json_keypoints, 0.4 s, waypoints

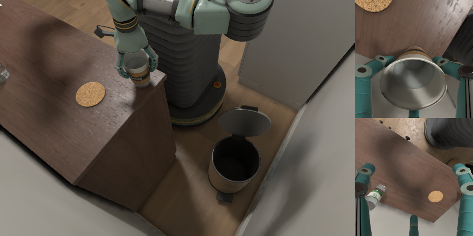R 449 -218 1136, 0 0 -100, 0 100 0, 142, tips 0 -82 147, 71 41 147, -71 41 147. L 449 146 936, 5 -1 -100, -61 -79 -2, 72, tips 0 45 147, 39 -22 147, -37 -21 147. Camera 750 545 1480, -35 -31 -88, -56 82 -6
{"right": {"points": [449.0, -217.5, 1255.9, 448.7, -298.6, 1136.0, 448.7, -136.5, 1135.9], "thumb": [0.0, -81.8, 146.7], "index": [70.7, 40.8, 146.7], "middle": [-70.7, 40.8, 146.7]}, "left": {"points": [443.5, 146.6, 1055.4, 420.7, 109.4, 934.6, 477.1, 181.8, 936.5], "thumb": [0.0, 44.7, 146.6], "index": [38.7, -22.2, 146.6], "middle": [-36.8, -21.1, 146.6]}}

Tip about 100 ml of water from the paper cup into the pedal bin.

{"right": {"points": [448.9, -217.7, 1255.9, 448.7, -298.8, 1135.9, 448.7, -136.7, 1135.9]}, "left": {"points": [454.3, 176.7, 1096.7, 434.3, 146.8, 976.1, 484.7, 204.0, 977.7], "thumb": [0.0, 39.6, 145.9], "index": [31.7, -17.8, 145.7], "middle": [-28.9, -16.8, 145.0]}}
